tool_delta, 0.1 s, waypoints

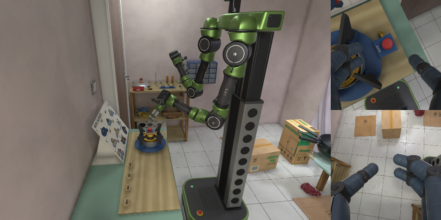R 198 402 1754, 64 75 19, 29 0 -96, 22, tips 0 -20 145, 12 19 146, -12 19 147. L -78 615 1270, -46 86 21, 42 0 91, 68, tips 0 43 145, 12 -42 147, -12 -42 147. Base. Camera 784, 0 40 91, 100 0 0

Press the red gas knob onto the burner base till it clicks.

R499500500500500500501t500499500i500501500m500500500 L497495454499514500502t500501500i500499500m500499500 B500499500
